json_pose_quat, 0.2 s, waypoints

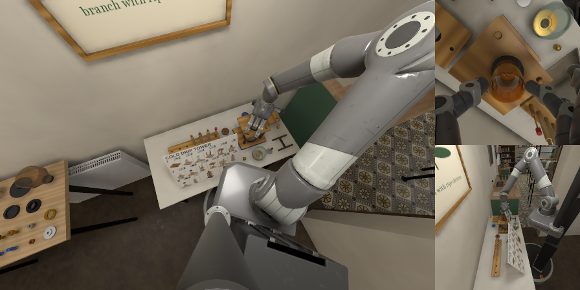R 493 74 242, 0 0 -100, -98 17 0, 56, tips 0 -41 176, 30 96 176, 0 38 178, -30 96 176. Base. Head 17 69. Camera -6 173 996, 35 10 -93, 29 -96 0
{"arm": {"position": [0.493, 0.074, 0.242], "rotation": [0.000, 0.643, -0.766, 0.001], "gripper": 0.056, "thumb": [0.000, -0.041, 0.176], "index": [0.030, 0.096, 0.176], "middle": [0.000, 0.038, 0.178], "ring": [-0.030, 0.096, 0.176]}, "base": [0.000, 0.000, 0.000], "head": [0.291, 1.199]}

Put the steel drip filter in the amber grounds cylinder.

{"arm": {"position": [0.491, 0.071, 0.257], "rotation": [0.000, 0.644, -0.765, 0.001], "gripper": 0.068, "thumb": [0.000, -0.048, 0.176], "index": [0.030, 0.116, 0.164], "middle": [0.000, 0.044, 0.178], "ring": [-0.030, 0.113, 0.166]}, "head": [0.288, 1.198]}
